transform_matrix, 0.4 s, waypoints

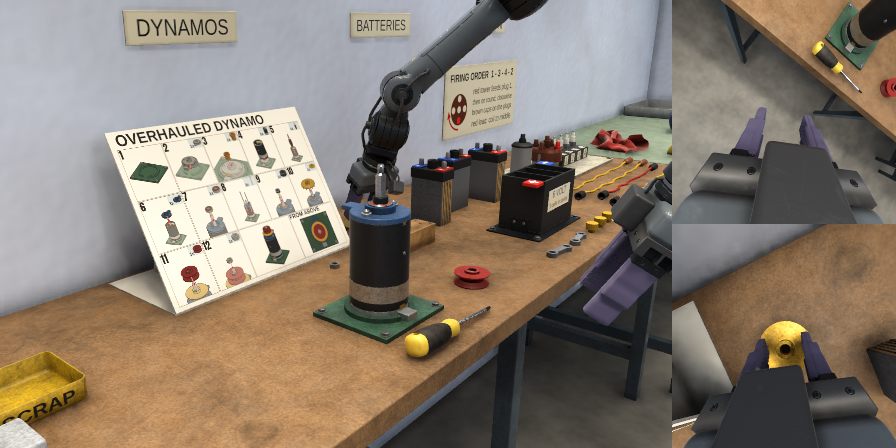R 525 -566 35, 25 -34 -91, -81 -59 0, 48. L 293 148 153, 45 -24 -86, -27 -95 13, 50. Base. Camera 562 771 427, 1 -95 -30, -100 -1 -1
right matrix: 0.537 -0.805 0.252 0.525 -0.729 -0.593 -0.341 -0.566 0.424 -0.001 -0.906 0.035; gripper: 0.048
left matrix: 0.851 -0.268 0.452 0.293 -0.171 -0.955 -0.243 0.148 0.496 0.130 -0.858 0.153; gripper: 0.050
base: 0.000 0.000 0.000

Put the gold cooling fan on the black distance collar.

right matrix: 0.537 -0.805 0.252 0.525 -0.729 -0.593 -0.341 -0.566 0.424 -0.001 -0.906 0.028; gripper: 0.008
left matrix: 0.851 -0.268 0.452 0.293 -0.171 -0.955 -0.244 0.147 0.497 0.130 -0.858 0.153
